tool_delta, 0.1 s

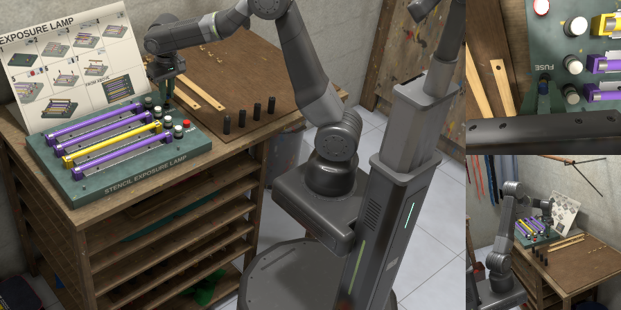R -148 1051 1485, 0 100 0, -78 0 -63, 15. Base. Camera 1135, 3 65 76, 100 -5 0

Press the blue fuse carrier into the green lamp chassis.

R501504502499500500485 B500500500
